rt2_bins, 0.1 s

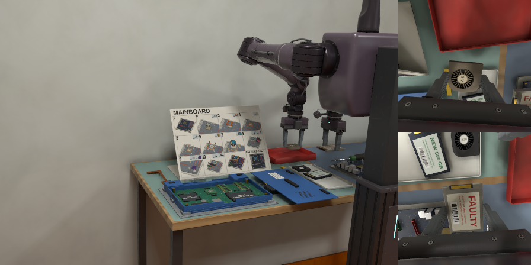R 334 -139 103, 0 0 -100, 100 0 0, 69. L 410 10 103, 0 0 -100, -19 -98 0, 61. Base. Camera -1035 1050 570, 90 -37 -24, -37 -93 2

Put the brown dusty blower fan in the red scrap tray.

0 128 128 128 128 128 128 118 138 128 128 129 128 97 138 128 128 128
